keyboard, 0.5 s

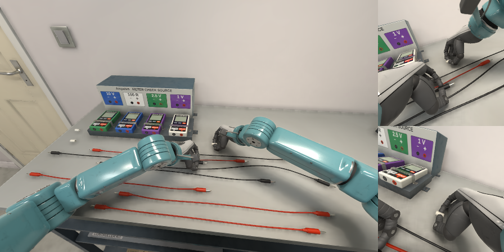R 102 427 421, -46 89 4, 9 0 100, 0, tips 18 36 106, 19 55 108, 7 45 63. L 31 426 330, 46 89 -4, -9 1 -100, 0, tips 17 -36 106, 20 -56 108, 6 -45 64. Base. Head 6 38. Camera 423, 0 61 79, 100 0 0

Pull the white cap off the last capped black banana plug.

R> d2 r7 s1 z9 thumb 0 -9 2 index -2 11 1 middle 0 -1 3 L> a2 r6 z14 thumb -1 16 5 index -4 -18 5 middle 0 1 7
